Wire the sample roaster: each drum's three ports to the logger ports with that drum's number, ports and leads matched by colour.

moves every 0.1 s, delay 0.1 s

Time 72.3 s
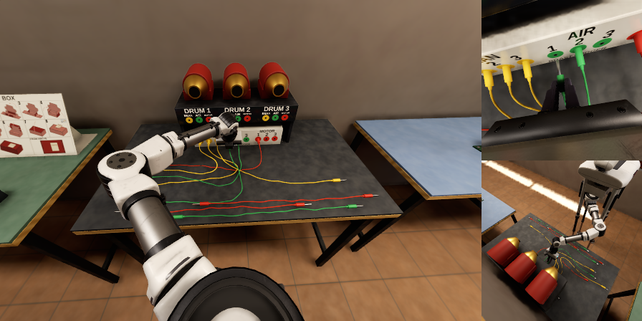C544 R486636417497587550600500506013e439573313 E496544

R499500511
R499499511
R500499514
R500499516e511500509
R500499518
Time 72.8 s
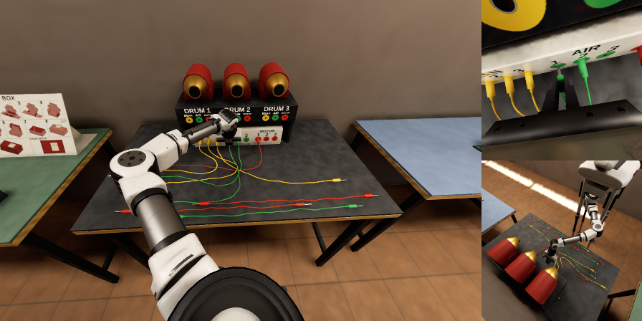C544 R486636423497587549600500506013e442575316 E496544

R500499519
R500499516
hold
R500498506
R500499501
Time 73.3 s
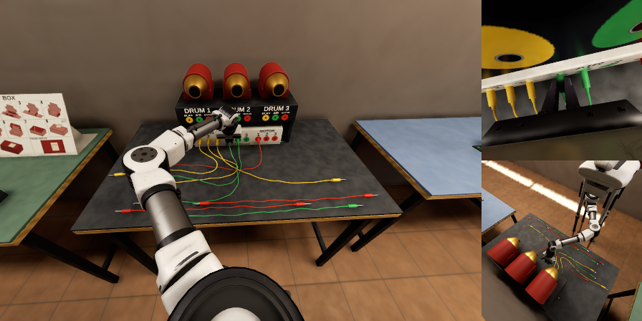C543 R486636427496588547600501506013e447575320 E496544

R501499500
hold
hold
R501498501501500500514
hold
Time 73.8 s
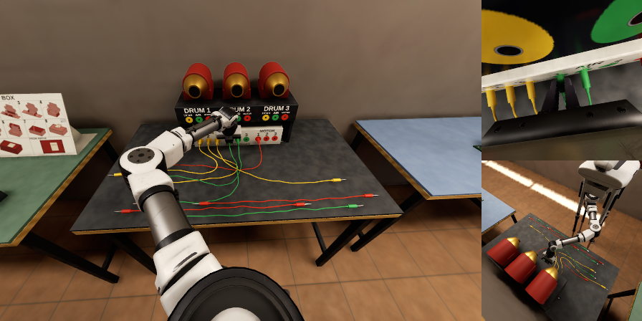C544 R486636426496587549600501506013e445575318 E496544

hold
hold
R499499498
R499492490500498500500
R499483481500494500500e490482490
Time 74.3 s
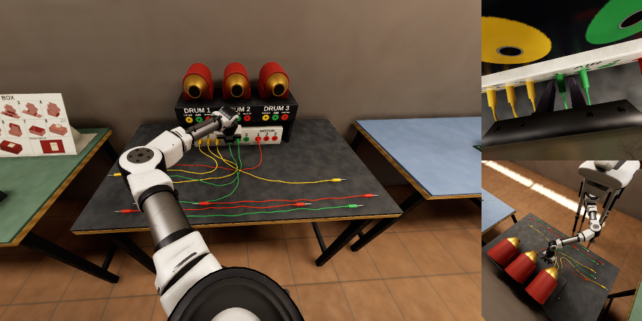C544 R486635426496587549600500507027e445575318 E496544

R498479471500488500500
R497482465500483500500
R497486462500481500500
R497488462499480501500e493481489
R496491461499479501500e495481490
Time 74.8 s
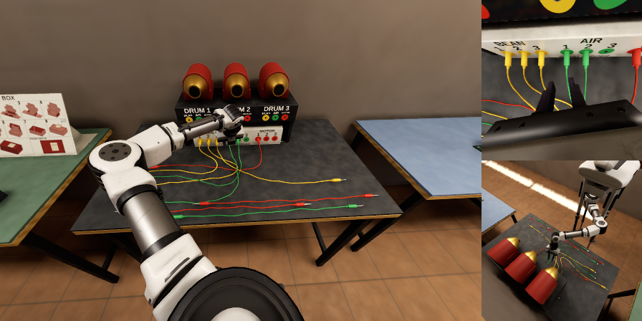C544 R485626410484587548595500531027e439566312 E496544

R496494461500479500500e495486491
R494497461500479500500e494488490
R494498461499480501500
R494500460499480501500
R494501459499480500500
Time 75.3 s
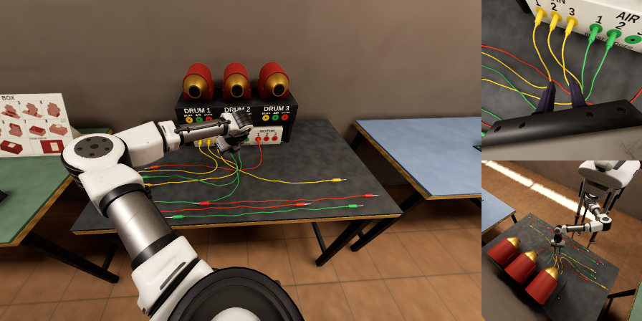C544 R483624390468586539578501563027e436558307 E496544

R494502459500479500500e496494493
R494503459500479500500e497493493
R494503459499480501500e497494494
R494503459499480500500e495498493
R494502459499480500500e495499493
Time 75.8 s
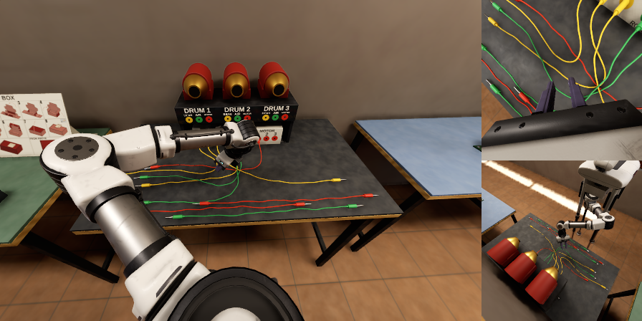C544 R480625368456586525550500587027e434555303 E496544

R494503459500480500500e495500493
R494504460500480501500e494500493
R494505461499480501500e494501493
R494507464499480500500e495503494
R493508469500481500500
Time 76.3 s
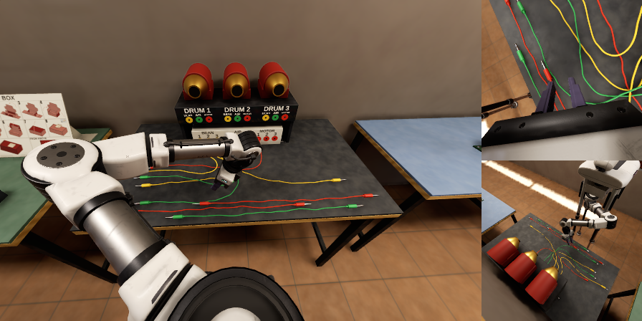C544 R477627348450586508516500599027e430555299 E496544

R492510478500484500500
R493511487499488500500
R495508495499493500500
R498504498500497500500
hold
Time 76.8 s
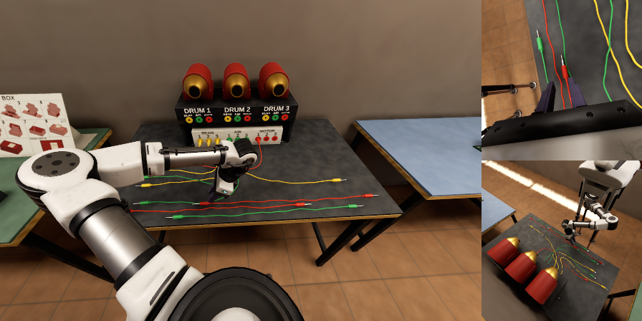C544 R473632339450587497494501600027e428558296 E496544

R500500500
hold
hold
R495509503
R490517505
R487522505
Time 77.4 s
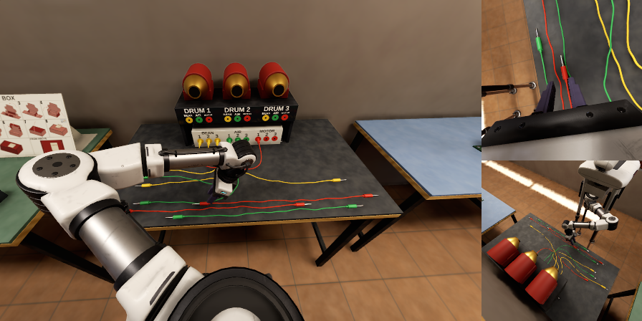C544 R472634340450587497494500600027e427559296 E496544

R487522503
R489519501e497507497
R491515500
R494509500
hold
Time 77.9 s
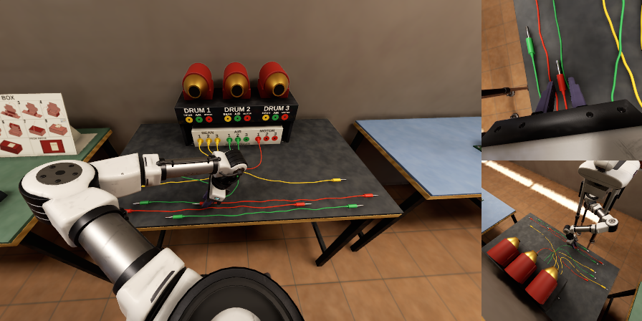C544 R466643341450587497494500600027e425563294 E496544

R499501500
hold
hold
hold
R500500500500500500473
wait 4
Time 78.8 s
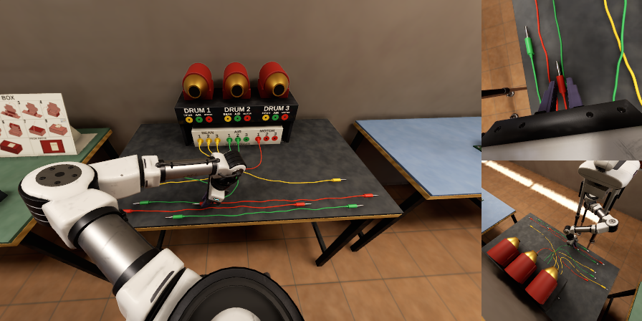C544 R466644341450587497494500600014e425564294 E496544

hold
hold
hold
hold
hold
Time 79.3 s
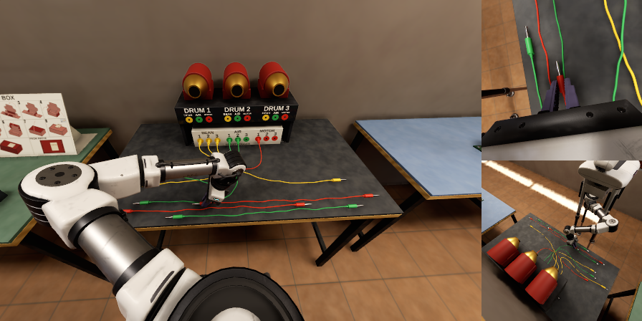C544 R466644341450587497494500600013e425564294 E496544

hold
R505489503500502500500
R509477506500504500500
R510465512500509500500e506479501
R509459517500514500500e507474499
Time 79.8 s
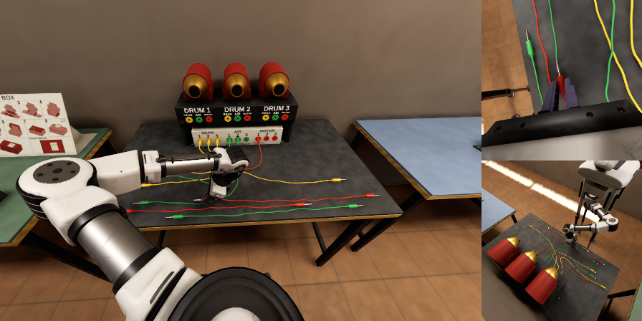C544 R468638343450587499498500600013e426562295 E496544

R511459522500517500500
R514464525500519500500
R521472528499519500500
R527480530500519500500
R532487532500519500500e518495521
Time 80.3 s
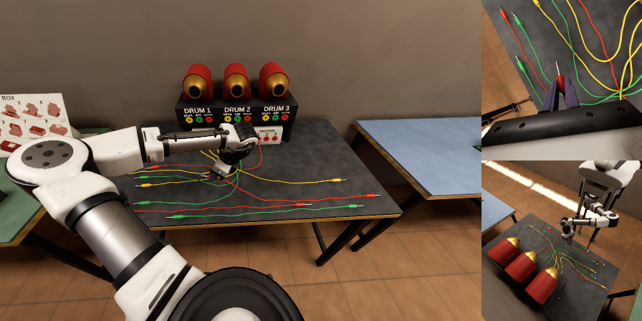C544 R476619355452587514530501596013e430552296 E496544

R535492533500520499500e520497522
R538496533500520499500e522500524
R540500534501519499500e523504525
R542501534501519500500e524506526
R543501534500519500500e525507525
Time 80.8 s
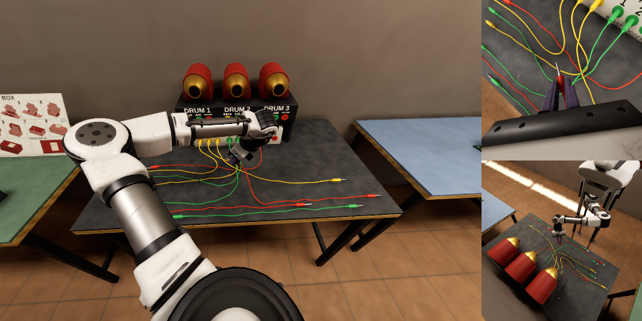C544 R495616373460587530560501580013e441551308 E496544

R543501534500519499500e526506523
R543502534500520499500e525507521
R542502534501520499500e525509520
R542503533501519499500e526509519
R540505532500519499500e525510517
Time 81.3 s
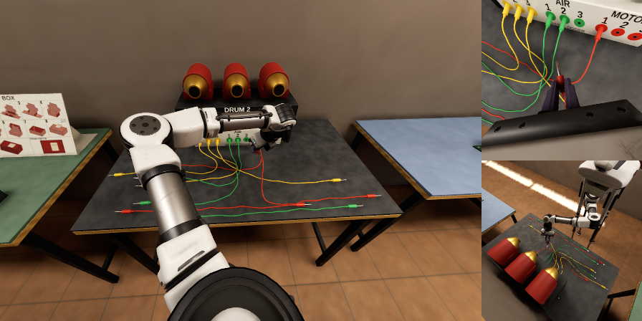C544 R518617390473587541584501554013e454555321 E496544

R537508531500520500500e522512515
R532514530501520500500e518516513
R527520528501519499500e513518510
R517529525500518499500e506522507
R508534521500516499500e500523504
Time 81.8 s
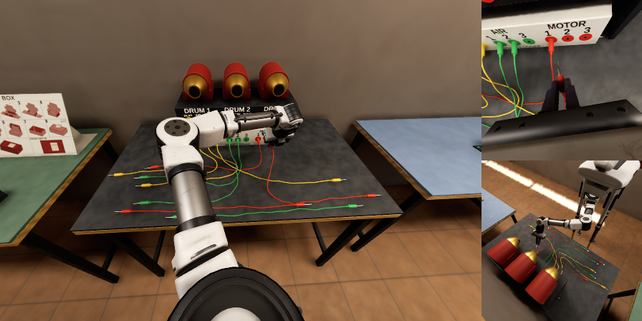C544 R535624406488587548597501522013e465562328 E496544

R501530519500512499500e499520503
R500520518500508499500e502515503
R499510516e503509502
R499504513501502500500e504504502
R499500509
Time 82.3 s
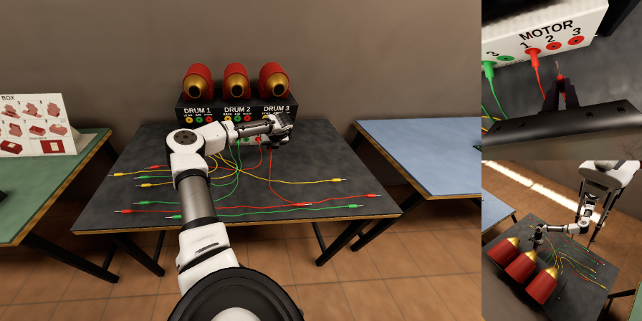C544 R535635415497587549600500506013e467571331 E496544

R499499507500500500500
R500500504
R500500502
R500500501
hold
